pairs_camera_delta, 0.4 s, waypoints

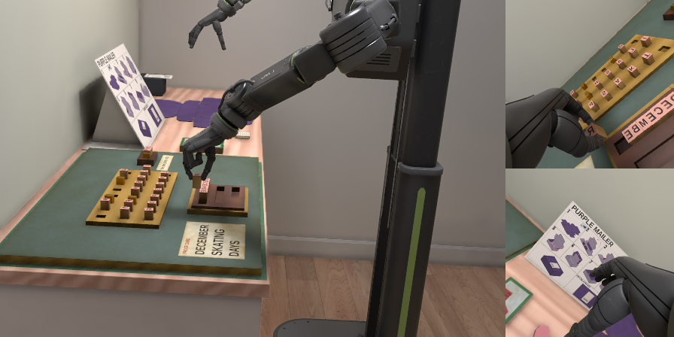R -139 -378 1984, -6 95 30, -100 -5 -2, 81, tips 13 -10 103, 18 89 104, 3 90 105, -11 90 102, -24 88 86. L -122 15 1404, -6 95 30, 100 6 3, 6, tips 13 -26 104, 13 -52 105, 6 -38 52, -8 -35 47, -18 -35 43. Base. Camera 1343, 6 -95 -30

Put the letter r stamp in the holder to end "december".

R: position x=+0 y=+0 z=+0 rotation rx=+0.0 ry=+0.0 rz=+0.1 | L: position x=+14 y=+25 z=+16 rotation rx=+0.3 ry=+0.5 rz=-0.2 grip=-6 thumb thumb_x=+1 thumb_y=-11 thumb_z=-3 index index_x=+2 index_y=+11 index_z=-4 middle middle_x=+0 middle_y=+0 middle_z=+0 ring ring_x=+0 ring_y=+1 ring_z=+0 little little_x=+1 little_y=+1 little_z=+1 | base forward=+0 left=+0 turn_left=+0.0
